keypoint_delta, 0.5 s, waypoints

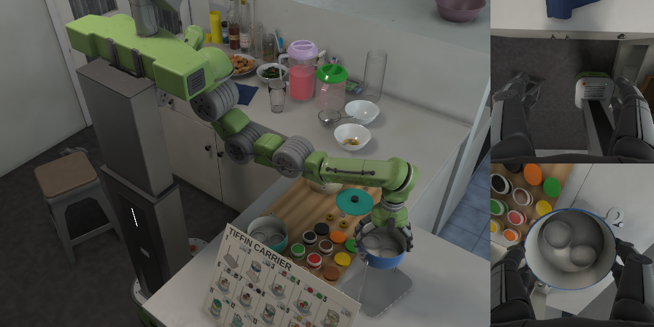R 341 1048 842, 0 100 1, 99 0 -14, 124, tips 18 -73 146, 18 67 147, -18 67 147, -18 -72 146. L -244 1102 1765, 0 100 0, 77 0 -64, 126, tips 18 74 147, 18 -74 147, -18 -74 147, -18 74 147. Base. Camera 1253, -3 66 75, 100 5 0

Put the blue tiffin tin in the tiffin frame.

R510504485517500498487498502t499518504i500461503m501459502r501545505 L500500500500500499500500499 B500500500
